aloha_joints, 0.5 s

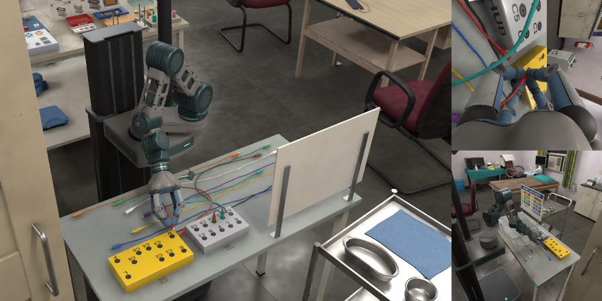R joints -53 124 29 132 -38 -15 -5, 479 -191 68, 72 -27 -64, 18 -82 54, 8, tips 0 -18 156, 12 0 155, 0 9 156, -14 0 156. Torso joints 579. Base. Camera 1520 -892 1289, -60 53 -60, 63 77 5
[-0.916, 2.167, 0.512, 2.307, -0.660, -0.259, -0.084, 0.05, 0.000, -0.018, 0.156, 0.012, 0.000, 0.155, 0.000, 0.009, 0.156, -0.014, 0.000, 0.156, 0.579, 0.000, 0.000, 0.000]

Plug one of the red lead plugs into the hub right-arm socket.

[-0.912, 2.167, 0.456, 2.319, -0.656, -0.220, -0.060, 0.00, 0.000, -0.010, 0.153, 0.002, 0.000, 0.150, 0.000, -0.003, 0.149, -0.002, 0.000, 0.150, 0.579, 0.000, 0.000, 0.000]
